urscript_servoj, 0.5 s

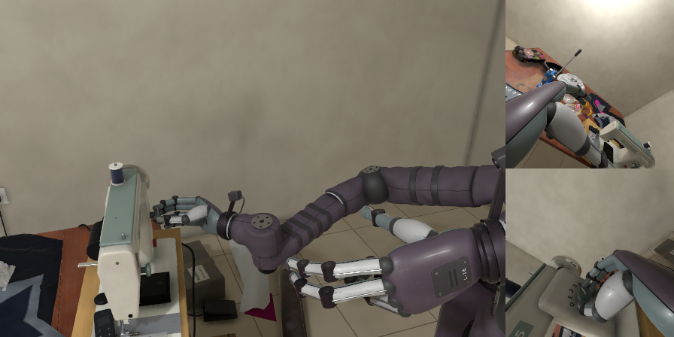R joints 21 98 62 84 164 69 -168, 801 107 941, 80 60 0, 60 -80 -5, 23, tips 14 20 140, 21 60 141, 4 58 140, -12 53 136, -27 55 121. L joints 89 -57 5 136 77 67 -6, 310 385 1195, 90 -34 -28, -32 -94 13, 114, tips 15 25 137, 24 -109 141, 6 -109 141, -9 -32 72, -23 -30 66. Torso joints 459. Camera 188 834 1512, 41 -80 -44, -89 -45 0
servoj([0.3680, 1.7120, 1.0858, 1.4626, 2.8657, 1.2085, -2.9274]) # right
rq_move(203) # right
set_thumb([0.014, 0.020, 0.140]) # right
set_index([0.021, 0.060, 0.141]) # right
set_middle([0.004, 0.058, 0.140]) # right
set_ring([-0.012, 0.053, 0.136]) # right
set_little([-0.027, 0.055, 0.121]) # right
servoj([1.5605, -0.9933, 0.0870, 2.3675, 1.3513, 1.1615, -0.1073]) # left
rq_move(0) # left
set_thumb([0.015, 0.025, 0.137]) # left
set_index([0.024, -0.109, 0.141]) # left
set_middle([0.006, -0.109, 0.141]) # left
set_ring([-0.009, -0.032, 0.072]) # left
set_little([-0.023, -0.030, 0.066]) # left
set_torso([0.459])

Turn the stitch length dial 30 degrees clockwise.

servoj([0.3845, 1.7097, 1.0836, 1.4908, 2.8611, 1.2199, -2.9284]) # right
rq_move(186) # right
set_thumb([0.014, 0.016, 0.140]) # right
set_index([0.021, 0.064, 0.142]) # right
set_middle([0.004, 0.063, 0.141]) # right
set_ring([-0.012, 0.058, 0.136]) # right
set_little([-0.027, 0.060, 0.121]) # right
servoj([1.5920, -1.0307, 0.2534, 2.3814, 1.4697, 1.0469, 0.0310]) # left
rq_move(67) # left
set_thumb([0.015, 0.008, 0.140]) # left
set_index([0.024, -0.088, 0.141]) # left
set_middle([0.006, -0.088, 0.141]) # left
set_ring([-0.009, -0.032, 0.070]) # left
set_little([-0.022, -0.032, 0.063]) # left
